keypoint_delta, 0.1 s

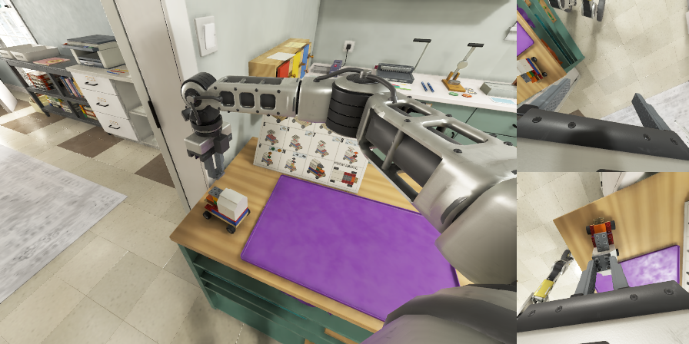R -114 359 407, 0 100 -1, 51 0 86, 24. L -395 136 90, 0 100 0, -91 0 -41, 110. Base. Head -24 42. Camera 558, 0 67 74, 100 0 0

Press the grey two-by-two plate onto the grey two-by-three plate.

R490534506512500523488500481 L500500500500500500500500500 B500500500
